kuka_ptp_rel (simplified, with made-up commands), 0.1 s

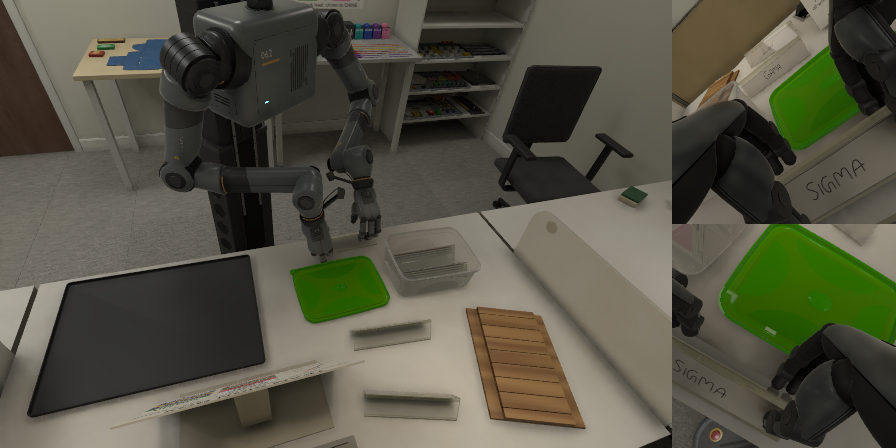R joints -19 12 -36 119 0 -87 74, 333 -81 39, -33 48 -81, 68 -47 -56, 25, tips 17 23 124, 25 61 125, 6 67 124, -13 41 61. L joints 10 41 -66 116 -4 -50 47, 401 19 56, 5 -3 -100, -82 57 -6, 61, tips 17 15 121, 25 -62 125, 6 -61 124, -14 -62 121. Torso joints 727. Base. Camera 758 -694 814, -39 62 -68, 81 59 7

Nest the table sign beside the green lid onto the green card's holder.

R: GRIP(9.6)
L: PTP_REL {A1 0.56, A2 -1.48, A3 -1.49, A4 -1.28, A5 -1.49, A6 -0.41, A7 1.43}
L: GRIP(60.4)
